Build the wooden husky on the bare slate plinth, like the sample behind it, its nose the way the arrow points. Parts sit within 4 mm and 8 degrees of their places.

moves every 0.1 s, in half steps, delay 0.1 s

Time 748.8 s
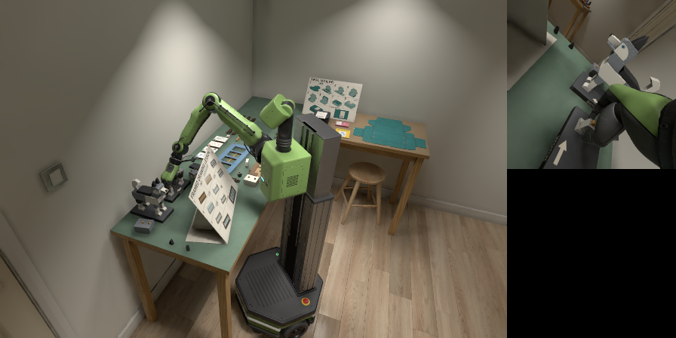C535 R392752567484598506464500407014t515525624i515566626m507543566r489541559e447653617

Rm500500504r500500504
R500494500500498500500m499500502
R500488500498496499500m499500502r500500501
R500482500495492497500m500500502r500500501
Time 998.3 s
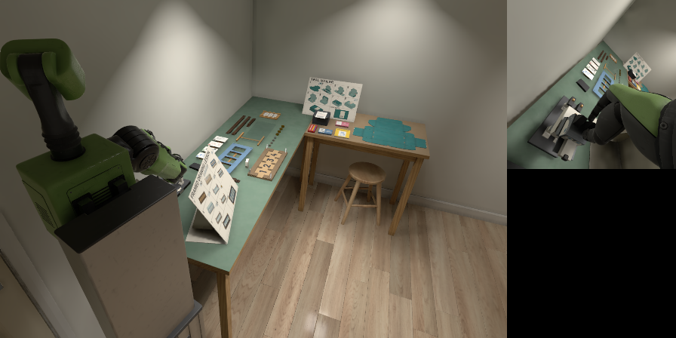C535 R389716567513599492537503593010t514528625i515563626m506544567r490542559e423668491

Rm500501504r500499505
Rt501500500
Rt500502500m500500502r500500503
R500494500m500500502
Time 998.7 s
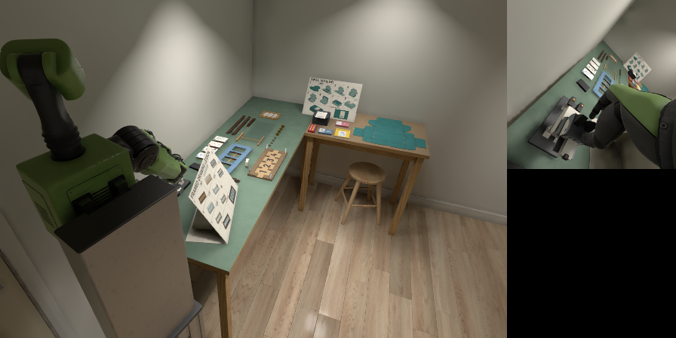C535 R389716567513599492537503593019t515522624i515569626m506544571r490540565e422668491

R498486499t500502500m500500502
R498476499m500500502
R500468500501502498500m500500502
R500464500
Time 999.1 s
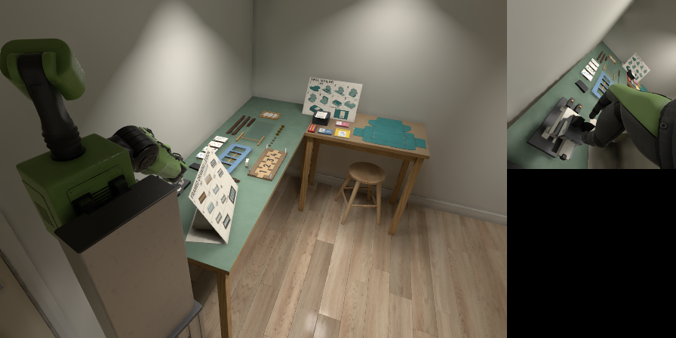C535 R389712567514599492537502593016t515525624i515569626m506544573r490541566e423668491

R500464500501502498500
R501472498
R501486498
R500496500500500500500
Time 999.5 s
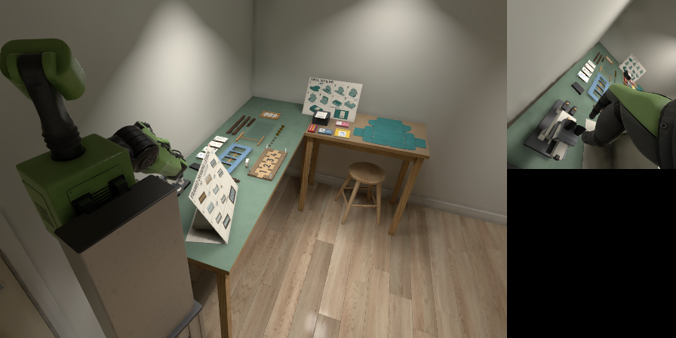C535 R389706567515599492539501592016t515525624i515569626m506544574r490541566e423666493

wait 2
Rt500499500i500502500m500500501
Rt500491502i501511502m499501512
Rt500478502i504524501m498513534
Rt500469499i504527499m498541547
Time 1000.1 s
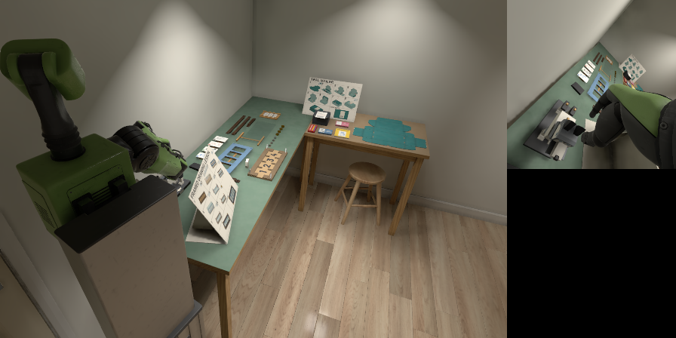C535 R389706567515599492539501592031t515516626i516581628m506544588r490541566e423666493

Rt500472497i507525497m499554539
Ri506515497m502549517
Rm502528502
hold
